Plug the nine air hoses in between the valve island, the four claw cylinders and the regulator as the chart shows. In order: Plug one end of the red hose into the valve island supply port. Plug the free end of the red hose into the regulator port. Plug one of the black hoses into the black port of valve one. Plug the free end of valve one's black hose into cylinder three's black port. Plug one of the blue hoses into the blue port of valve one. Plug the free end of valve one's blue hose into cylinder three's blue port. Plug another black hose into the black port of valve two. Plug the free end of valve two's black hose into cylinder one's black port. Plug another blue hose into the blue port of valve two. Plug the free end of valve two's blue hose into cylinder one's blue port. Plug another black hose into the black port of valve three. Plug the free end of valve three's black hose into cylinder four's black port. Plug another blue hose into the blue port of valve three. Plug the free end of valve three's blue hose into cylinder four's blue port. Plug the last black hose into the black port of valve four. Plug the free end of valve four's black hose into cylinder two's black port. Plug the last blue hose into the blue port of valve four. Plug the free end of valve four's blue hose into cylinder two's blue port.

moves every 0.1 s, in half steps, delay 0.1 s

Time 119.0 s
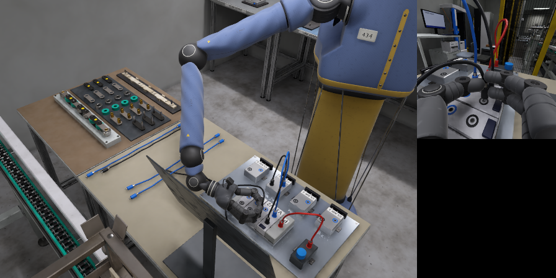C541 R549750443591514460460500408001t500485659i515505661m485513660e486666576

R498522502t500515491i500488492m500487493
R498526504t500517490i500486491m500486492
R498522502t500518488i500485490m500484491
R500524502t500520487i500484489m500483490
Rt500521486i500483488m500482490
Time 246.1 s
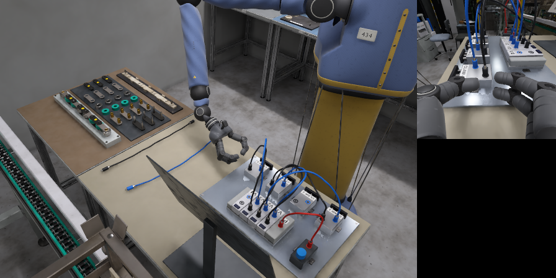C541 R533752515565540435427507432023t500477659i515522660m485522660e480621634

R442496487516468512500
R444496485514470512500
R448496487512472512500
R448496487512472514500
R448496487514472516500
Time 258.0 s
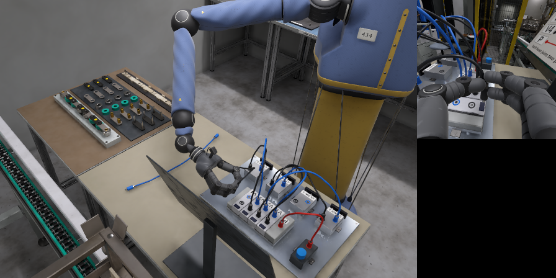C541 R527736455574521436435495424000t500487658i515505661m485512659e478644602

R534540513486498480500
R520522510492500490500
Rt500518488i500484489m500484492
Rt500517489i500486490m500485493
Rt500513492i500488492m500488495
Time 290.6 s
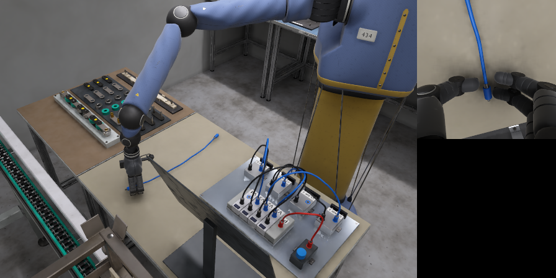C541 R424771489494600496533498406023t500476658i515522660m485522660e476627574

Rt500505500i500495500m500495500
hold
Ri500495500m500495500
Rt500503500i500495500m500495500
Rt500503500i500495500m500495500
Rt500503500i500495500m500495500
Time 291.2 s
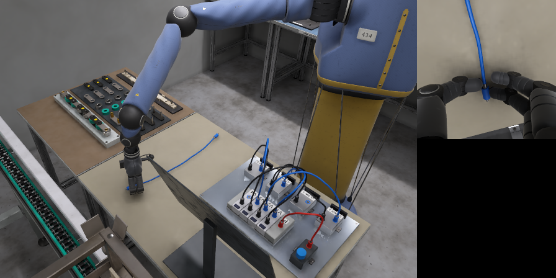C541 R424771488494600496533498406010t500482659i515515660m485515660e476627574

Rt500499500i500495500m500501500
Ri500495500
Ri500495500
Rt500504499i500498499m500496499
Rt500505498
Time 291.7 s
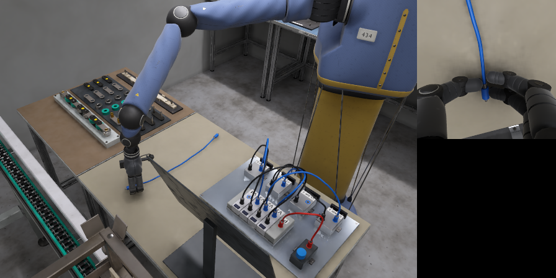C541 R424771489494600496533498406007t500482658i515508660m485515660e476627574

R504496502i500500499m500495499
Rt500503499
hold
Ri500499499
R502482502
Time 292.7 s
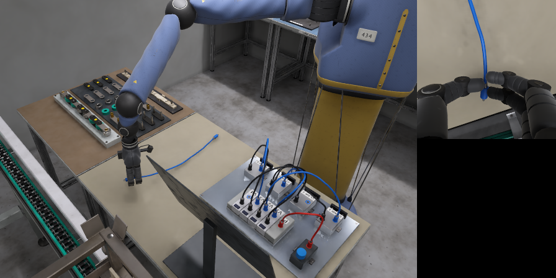C541 R426755487498600494526495404002t500485658i515508659m485512660e475620580

R545434467494528478500t500505497
R555434461494528476500t500506497i500497499m500494498
R561434459494528476500i500496498m500493497
R565434457494528476500t500507496e500490488
R567438459495528474500i500495498
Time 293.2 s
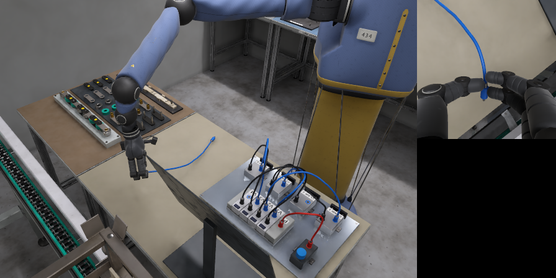C541 R441738476516598486498486401001t500486659i515507659m485512660e475617582

R567440459493528474500t500508496m500492497
R569446461491526474500t500509495i500495497m500491496
R571452465491526472500
R571458469491526472500
R571460469491524472500t500510494i500494496m500490495
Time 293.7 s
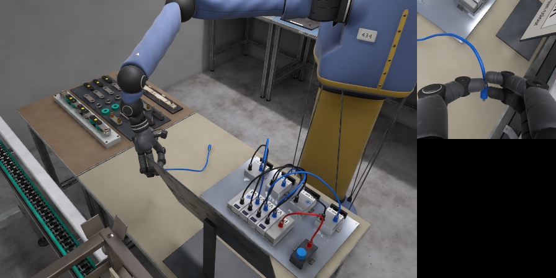C541 R460724466533590472469483406000t500486659i515506659m485512661e474617588

R571468473489524472500e497508530
R572474477489524472500t500511493i500493496m500489494
R574480484487522472500
R574488488487522470500
R572496491485522470500t500513493i500493496m500488494
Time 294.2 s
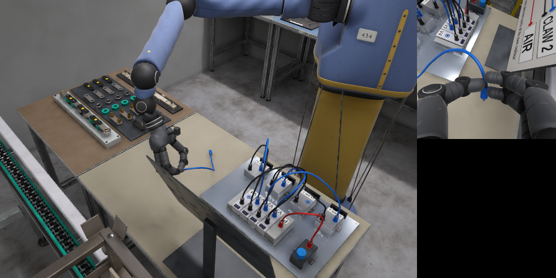C541 R477718459545578457448484416000t500486659i515505659m485512661e474619597

R574502496485522472500
R576510502483522472500t500514492i500492495m500487494
R580516506481520470500
R582524512481520470500t500515490i500490494m500485492
R582532516481520472500
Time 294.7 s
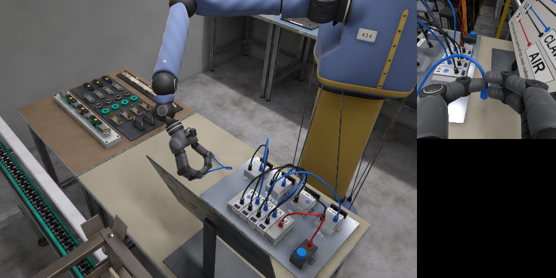C541 R500721458553556437428491431000t500487659i515505659m485512661e476624614

R586538518479520472500
R588544522477518472500t500516489i500489493m500484491
R590550524475518473500e502534492
R590554524472518475500t500517488
R590554522472518475500
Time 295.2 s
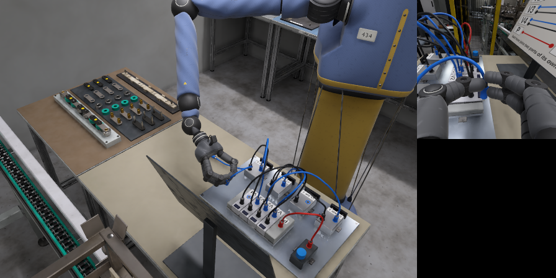C541 R523733463552528419416497445000t500487660i515505659m485511661e477632615

R588556520474516477500t500518487i500488492m500483490
R578546512476514484500
R562534505478512488500
R542520503484508492500t500520486i500487492m500482490
hold
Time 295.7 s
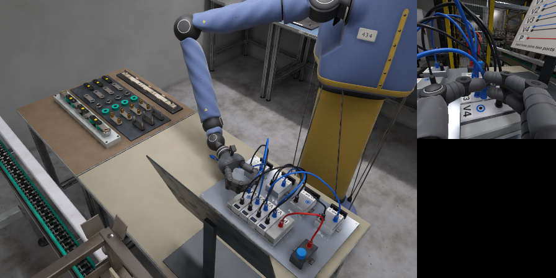C541 R540744465545505411411500455000t500487660i515505659m485511661e480651606

R508500502
R504498502500502500500t500521485i500486491m500480489
hold
Rt500522484i500485490m500480488
hold
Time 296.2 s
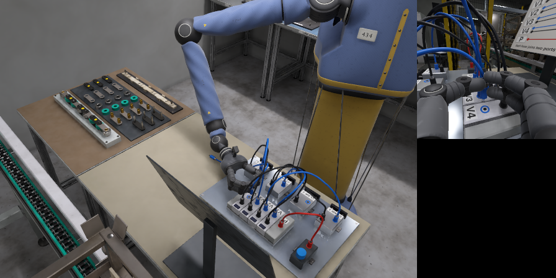C541 R541744465544505410410500456000t500487660i515504660m485511661e480652606

R500500502498500504500
R496504504496500510500
R496508506498498510500
R500510504498498506500e500504490
R502510502
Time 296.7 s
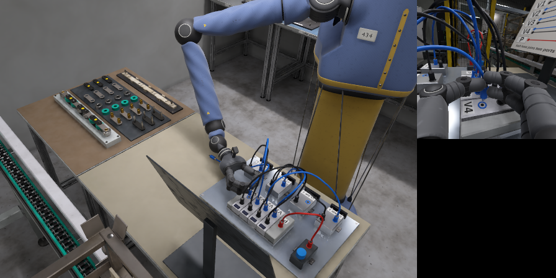C541 R540746465545505411411494455000t500487660i515504659m485511662e480652606

R502510500
R502512502
R504512502
R502514502
R500520504
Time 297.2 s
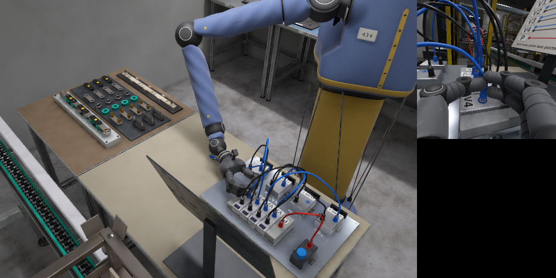C541 R540749465545505411411493455000t500487660i515504659m485511662e480654604

R500524506
R498528508
R498526506
hold
hold
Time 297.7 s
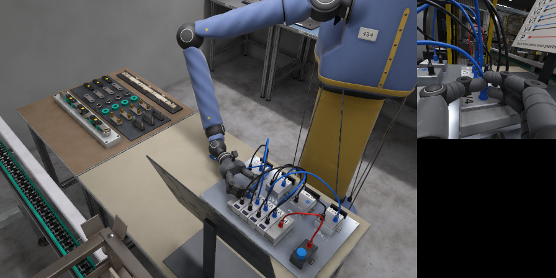C541 R540750465545504411411493455000t500487660i515504659m485511662e481656602

R500508502
R502494500
R502492500
hold
hold
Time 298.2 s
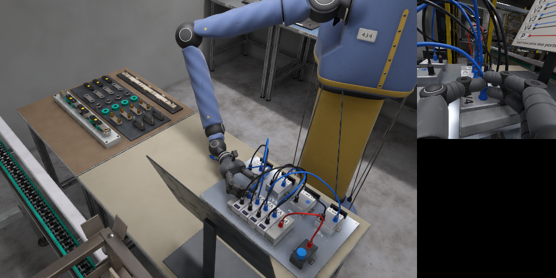C541 R540750465545505411411494455000t500487660i515504659m485511662e480655604

hold
hold
hold
Rt500520485i500487491m500481488
Rt500509492i500498496m500492493
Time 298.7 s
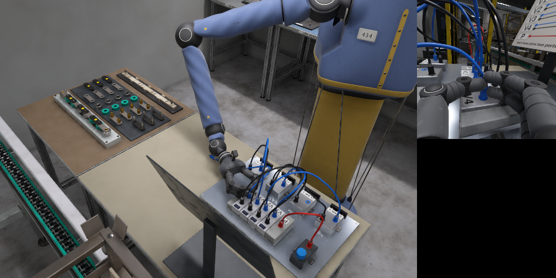C541 R540750465545505411411493455000t500487660i515504659m485511662e481655604

Rt500495499i500512500m500505497
Rt500490499i500517501m500510499
Rt500489500i500517501m500511500
Ri500509501
Rt500498500m500503500
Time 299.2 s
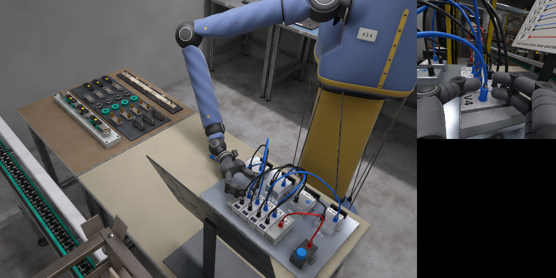C541 R540750465545505411411493455023t500476659i515522660m485522660e480655604

hold
hold
Ri500499500
R498496512
R487494534
R477492550504496502500
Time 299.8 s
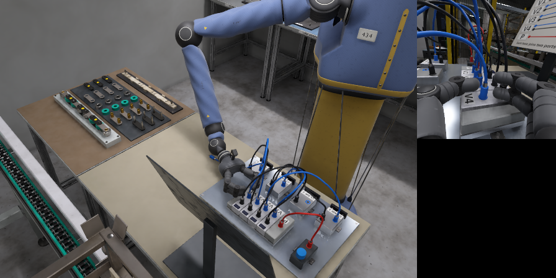C541 R538749468545505411411493455023t500477659i515522660m485522660e480653606

R473492547512488504500
R471490539520482504500
R467488533524476506500
R463488531526474507500
R459488527528474507500
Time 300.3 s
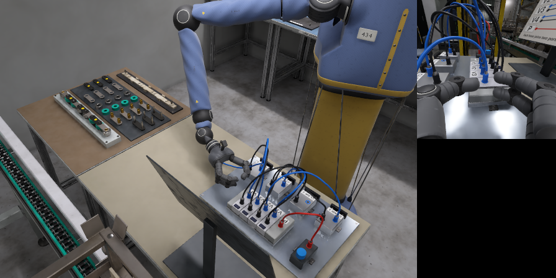C541 R530748479558522421420499440023t500477659i515521660m485522660e478638616

R457488527530474507500
R459488527530474507500
R459488525530476509500
R460490523530476509500
R460490523528476509500
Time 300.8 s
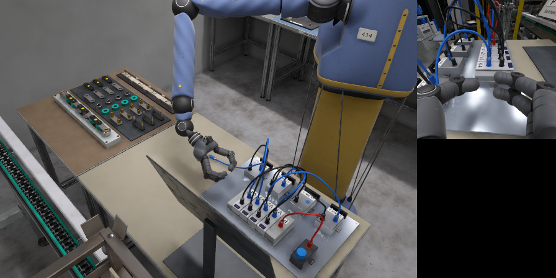C541 R518746487571544444434512426023t500477659i515521660m485522660e477628619

R459492525528476511500e493488464
R461492525530476513500
R457490529532474515500
R459490529530476515500
R461494531530476517500
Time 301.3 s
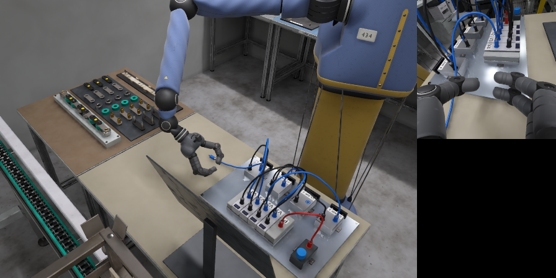C541 R508746494574560469446524419023t500477659i515521660m485522660e476626612

R461492535528476519500
R461492541526478521500
R461492553524482524500
R463490569517486530500
R466486587509492530500
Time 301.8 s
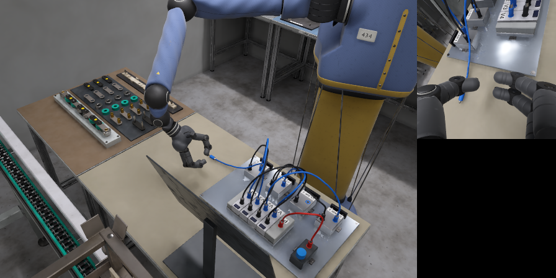C541 R495745509561579497454532417023t500477659i515521660m485522660e475622606

R474482597499500526500
R482478600492508522500
R488476594488514516500
R492476588486516510500
R494476586484518506500
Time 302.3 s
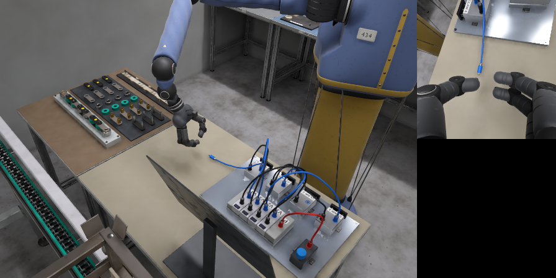C541 R490741533546588488443519420023t500477659i515521660m485522660e480617634

R496472586482520506500
R496468588482520506500
R498466588482520504500e573478628
R498470576484518502500e570488605
R499478556488512500500e550492575
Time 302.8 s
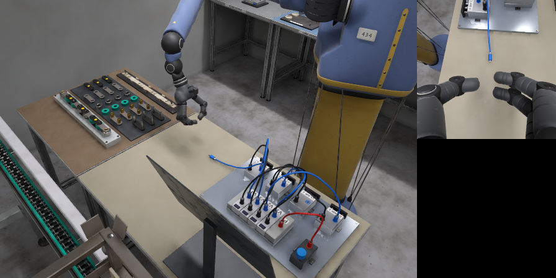C541 R488733557536586464428502431023t500477659i515521660m485522660e501609677

R499488532494506500500e527494539
R500494510e508500514
Re498504500
hold
hold
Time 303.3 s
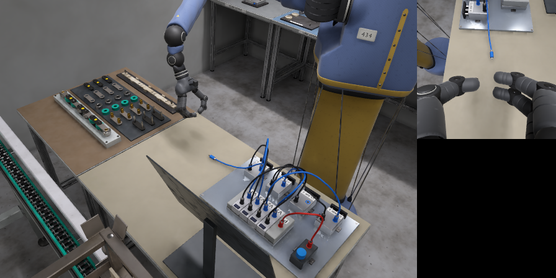C541 R487731562535585461426500433023t500477659i515521660m485522660e505609683

R510500484508498504500
R519504462518494510500
R527512441526490515500
R531520429528490519500
R535530431526490523500
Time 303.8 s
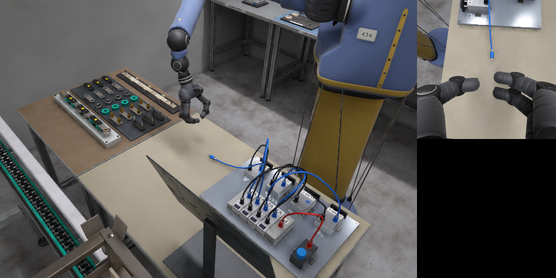C541 R492735551528593477430504429023t500477659i515521660m485522660e494610667

R537540441523492526500
R535546455521492528500
R531548467519494528500
R525546474515496526500
R520542482512496520500
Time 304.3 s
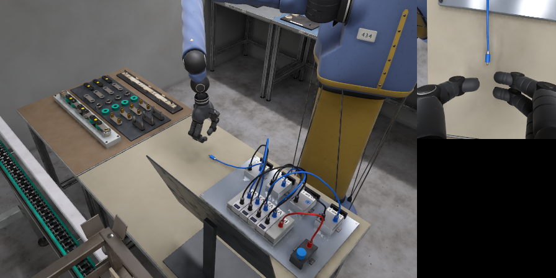C541 R499747540508600496433502426023t500477659i515521660m485522660e483615643

R512526492508498514500
hold
hold
hold
R514514490500500502500
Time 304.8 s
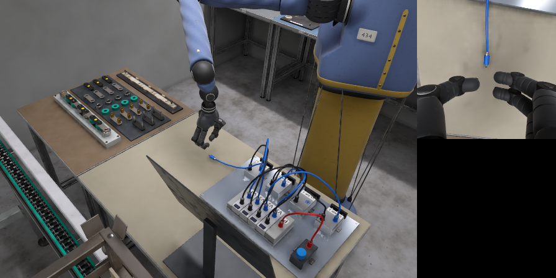C541 R500752538500600500434500425023t500477659i515521660m485522660e479618632

R526532481502500504500
R537546473506500504500
R539552471506500506500e484522420
R532552479e491520432
R522546488502502504500e495522456
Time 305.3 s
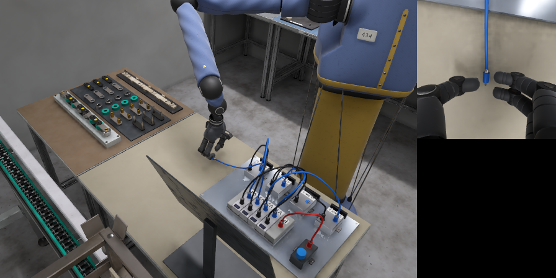C541 R508765531496600504434500425023t500477659i515521660m485522660e476624614

R512538498e499520472
R504526502
R502512500
hold
hold
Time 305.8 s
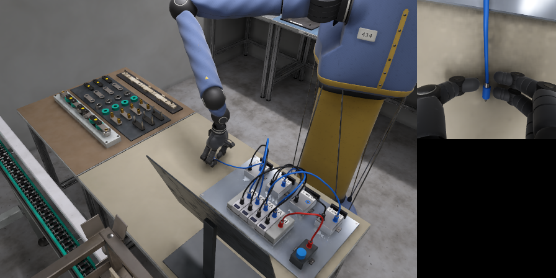C541 R509772531495600505433500425023t500477659i515521660m485522660e475627609

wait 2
Rt500504500i500496500m500496500
Rt500505500i500495500m500495500
Ri500495500m500495500
Rt500504500i500495500m500495500
Rt500503500i500495500m500495500
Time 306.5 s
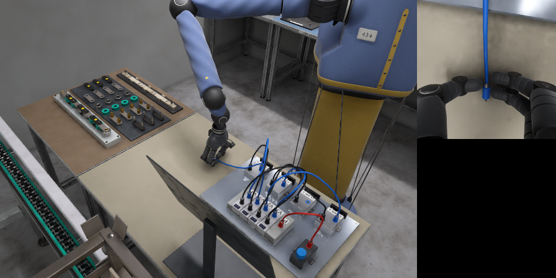C541 R509772531495600505433500425012t500482659i515516660m485517660e475627609

Rt500503500i500495500m500495500
Rt500504500i500495500m500495500
Rt500499500i500495500m500500499
Rt500500499i500500499m500499499
Rt500505497i500497498m500495498
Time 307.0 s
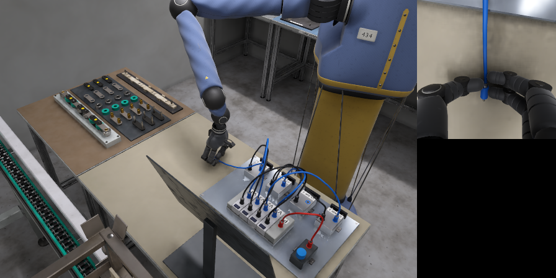C541 R509771531495600505433500425006t500483659i515509660m485514660e475627609

Rt500505497
hold
Rt500505497
Rm500495498
Rt500506497i500497499
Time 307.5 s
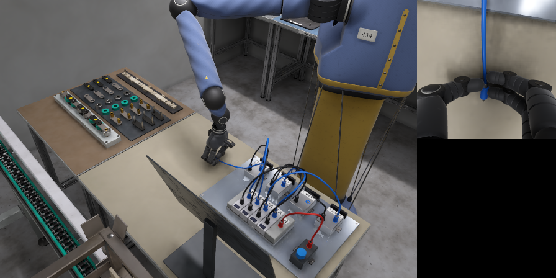C541 R509772531495600505433500425004t500485659i515509659m485513660e475627609

R502494502m500494498
R502476502498498498500t500507496i500496498m500494497
R502458502494498494500
R502462502490496484500t500508496i500495498m500493497
R500474504485492472500t500508495i500495497
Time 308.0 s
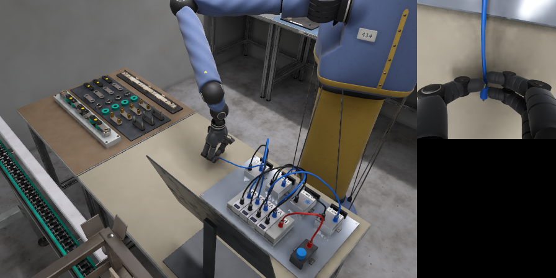C541 R509765531501600501435501424003t500485659i515509660m485512660e476623617

R498480502481492468500t500509495m500492497
R498480500481492468500i500494497
R500478498481492466500t500510494m500491496
R502478498481492466500i500493496
R502478500481492466500t500511494
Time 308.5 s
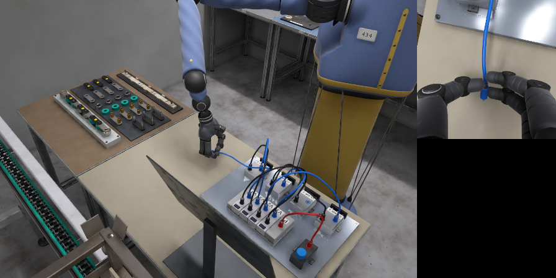C541 R509760530531594485443506418002t500485659i515508660m485512660e480618633

R504476500483492466500m500490496
R508474500483492466500t500512493i500493495
R512474498481494466500
R514474498481494466500t500513492i500492495m500488495
R516472500483494466500
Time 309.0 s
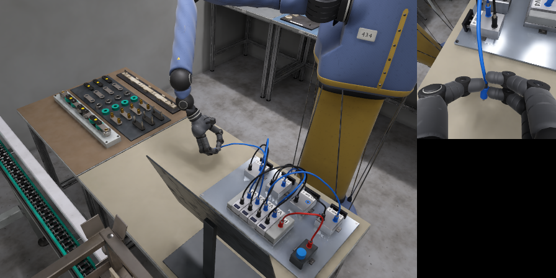C541 R512754529557578475450509414001t500486659i515507659m485512660e481617637

R520472500483496466500
R524470498481496466500t500514491i500491495m500487494
R530468497481496466500
R538466497481498466500t500515490i500490494m500486493
R544464497479500468500
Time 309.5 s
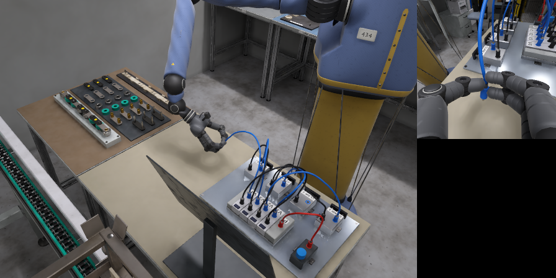C541 R520745528581548466458508410001t500486659i515506659m485512660e480618636

R552464497479504468500
R566462495479506468500t500517489i500490493m500485492
R576460494477510470500
R586460492477516474500
R592460490478520478500t500518488i500488493m500484492
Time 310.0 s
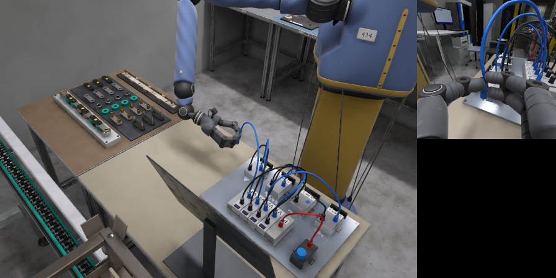C541 R535735526587520456455502411000t500486659i515506659m485512660e480619636

R598460486480526482500
R604462482482532484500
R604468478486536488500t500519487i500487492m500482491
R601474474490538492500
R595478470492540494500t500520486i500487491m500482490e489542454
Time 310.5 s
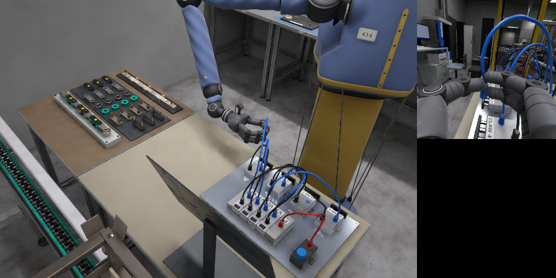C541 R564725519572500431431496428000t500486659i515505659m485512660e480624633

R589484468496540496500e489552438
R583488462498540500500t500521485i500486491m500481490
R577494462500540500500
R567498461502540500500
R561500459502540500500
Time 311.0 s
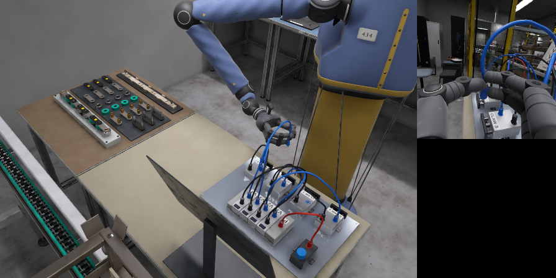C541 R584722508543498410410495457000t500486659i515505660m485512660e479643613

R555504457504540500500e526626407
R547508455504538500500e538630411
R539510459504534498500e546622425
R533510463504530498500
R529510465504530500500e555608463
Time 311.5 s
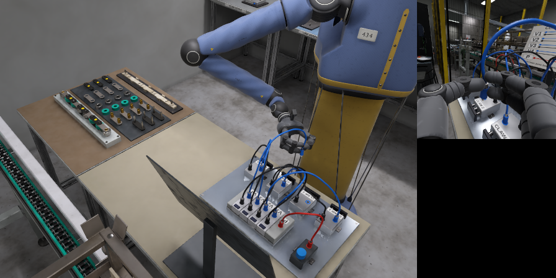C541 R594724496513500401401496487000t500486659i515505660m485512660e488676592

R523510466504526500500e556600499
R519510470502524500500e551590527
R515510472502522498500e555584537
R515510472504520498500e557578539
R513514468504522500500e567584541
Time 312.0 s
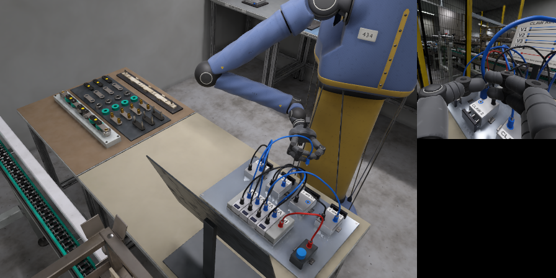C541 R597727487492503400400497507000t500486659i515505660m485512660e504700596

R513518462502524500500e583592542
R511520458502526500500e595596540
R509524454504528498500e611600536
R507530450504530498500e627600533
R503534450504532500500e638596525
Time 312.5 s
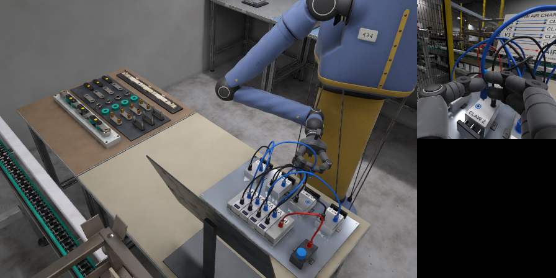C541 R598734474468505405405497532000t500486659i515505660m485512660e532727606

R499538450504534500500e644588517
R499542452502532498500e644576509
R499544460502528498500e630560503
R499540472504524498500e608544500
R500522486504514498500e566524499
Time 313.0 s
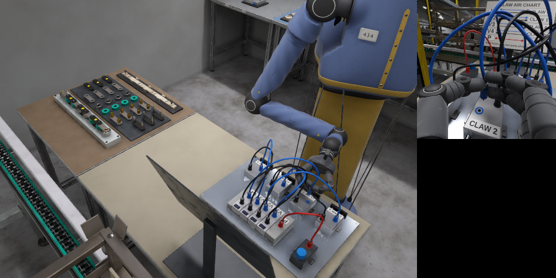C541 R596745463444507418417497556000t500486659i515505660m485512660e567746607

hold
R504500500
hold
hold
hold
hold
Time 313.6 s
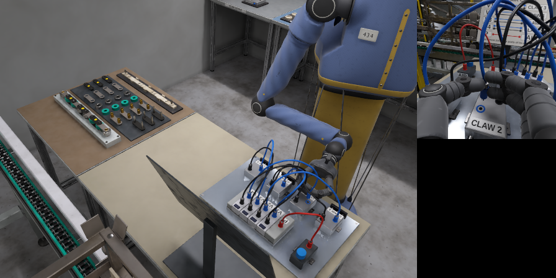C541 R596746462442508419418496558000t500486659i515506660m485512660e571747607

hold
hold
R508504500508500502500e522504516
R512510498516500502500e543510529
R510512500e537508529
R504510502e522504524
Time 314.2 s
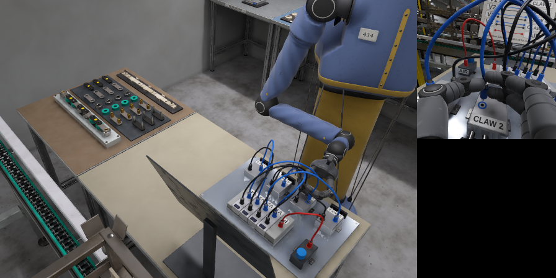C541 R597749462442513419418492557000t500486659i515506660m485512660e578748611

R502512502e516502524
R502512502e516502522
R502514502e516500522
R500514502e516500522
R502518502e516500524
